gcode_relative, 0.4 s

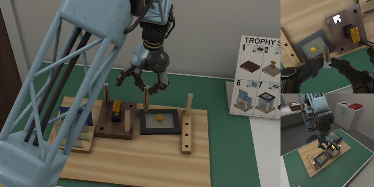R 735 -98 182, 0 5 -100, 25 97 5, 9, tips 0 -18 175, 30 95 176, 0 14 178, -30 95 176. Camera -83 -277 963, 70 17 -70, 27 -96 3

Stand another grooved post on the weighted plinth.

G91 G1 X26.5 Y53.4 Z-19.8 A0.1 B-0.2 C20.7 S0.0
